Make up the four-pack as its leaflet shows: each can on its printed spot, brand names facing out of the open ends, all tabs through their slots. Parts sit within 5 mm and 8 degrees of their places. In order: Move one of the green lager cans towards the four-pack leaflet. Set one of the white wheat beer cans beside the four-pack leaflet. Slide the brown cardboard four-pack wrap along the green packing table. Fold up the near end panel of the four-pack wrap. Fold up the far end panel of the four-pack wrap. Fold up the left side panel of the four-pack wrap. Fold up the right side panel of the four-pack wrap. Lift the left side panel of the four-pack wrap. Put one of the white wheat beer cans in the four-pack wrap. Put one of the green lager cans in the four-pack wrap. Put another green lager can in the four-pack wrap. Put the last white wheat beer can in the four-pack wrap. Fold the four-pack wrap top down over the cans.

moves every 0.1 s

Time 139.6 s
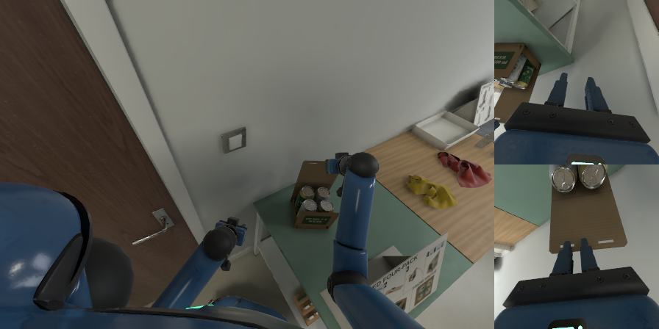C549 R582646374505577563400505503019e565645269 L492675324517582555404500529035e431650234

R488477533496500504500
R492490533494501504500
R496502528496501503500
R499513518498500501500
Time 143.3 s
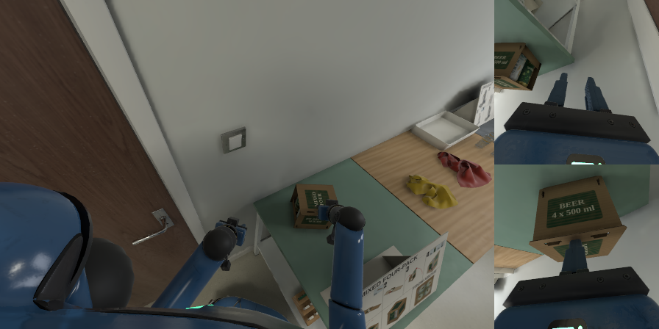C549 R577684346502582557400500504000e558655236 L492675324517582555404500529035e431650234

R500504500
R500503500
R500501500
R500492498
R500482496
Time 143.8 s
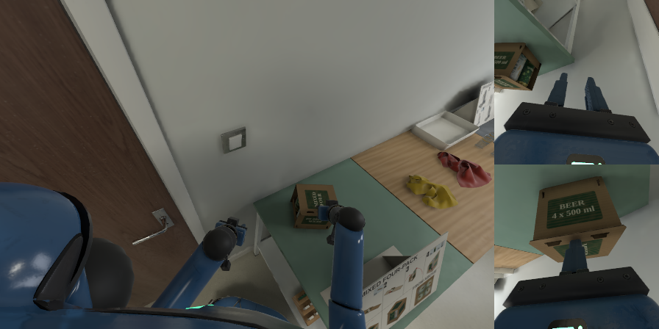C549 R577683345502582557400500504000e558655236 L492675324517582555404500529035e431650234

R500478495
R500480495
R500488497
R500496500
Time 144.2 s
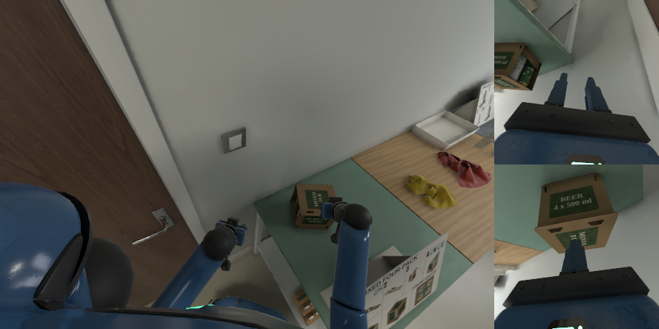C549 R577675343502582557400500504000e558655237 L492675324517582555404500529035e431650234

R500499501
hold
hold
hold
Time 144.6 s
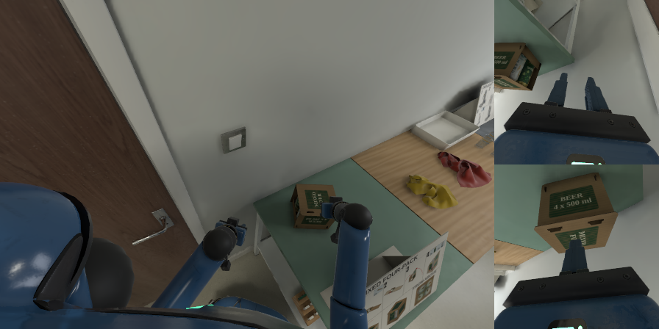C549 R577675343502582557400500504000e558655237 L492675324517582555404500529035e431650234

R498498491500500500540
R496496480500500500540
R494494471500500500540
R493492465500500500540
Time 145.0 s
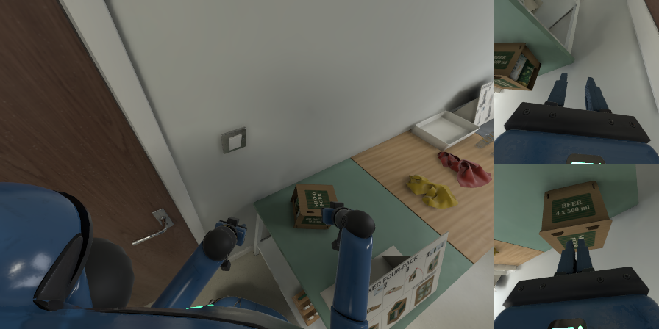C549 R576673337502582557400500504009e557655230 L492675324517582555404500529035e431650234

R493492464500500500540
R494494466500500500540
R495495474500500500540
R497497482500500500535
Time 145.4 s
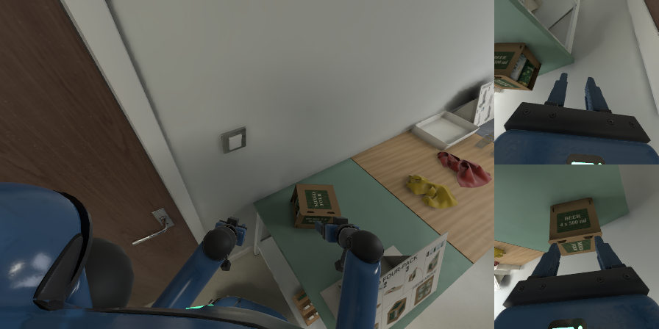C549 R573670321502582558400500504073e553655217 L492675324517582555404500529035e431650234

R499499491
hold
hold
hold
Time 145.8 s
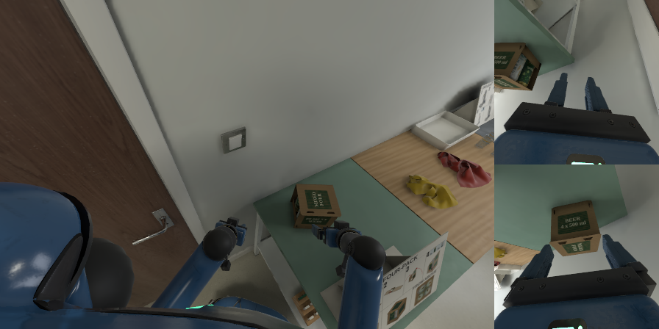C549 R573670319502582558400500504094e552655215 L492675324517582555404500529035e431650234

hold
R499499500
hold
hold
hold
